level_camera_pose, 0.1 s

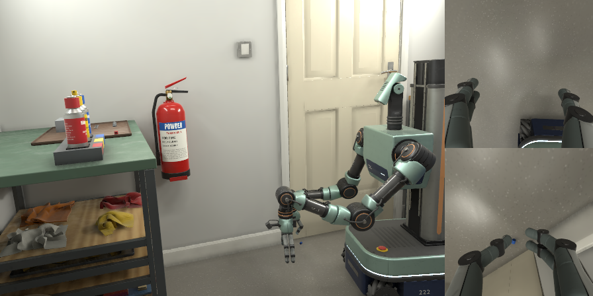R 369 936 2012, 8 99 15, -93 1 38, 22, tips 0 -20 145, 12 19 147, -12 19 146. L 222 723 1383, 0 100 0, -1 0 100, 126, tips 0 75 145, 12 -74 147, -12 -74 147. Base. Camera 1058, -1 20 98, 100 6 0
R592734753508599515407501538022t500500500i500500500m500500500 L556681596500600500499500600126t500500500i500500500m500500500 B500500500

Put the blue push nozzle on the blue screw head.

R598743759509598517411500546022
